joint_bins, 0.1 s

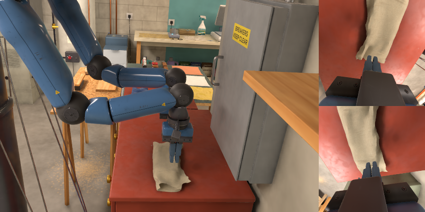R joints -5 18 86 0 -105 -85, 540 -175 993, -1 0 -100, 100 1 -1, 7. L joints -27 27 73 0 -100 -63, 540 -18 995, 0 1 -100, -100 1 0, 6. Torso joints 844. Base. Camera 417 -979 1530, 7 91 -40, 100 -5 6

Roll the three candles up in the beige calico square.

126 128 125 128 131 130 23 126 129 122 128 132 130 21 128 128 128 128
